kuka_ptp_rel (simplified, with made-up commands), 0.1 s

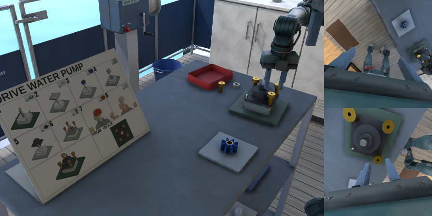R joints 83 66 -80 120 -90 95 153, 386 -273 992, 0 0 -100, -99 15 0, 38. L joints 120 17 -82 67 -68 115 -123, 472 89 1267, 0 0 -100, 0 -100 0, 110. Torso joints 412. Base. Camera 860 672 1510, -8 -85 -53, -100 9 1

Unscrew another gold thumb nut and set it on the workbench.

R: PTP_REL {A1 -0.12, A2 0.03, A3 -0.06, A4 0.10, A5 -0.11, A6 -0.13, A7 0.06}
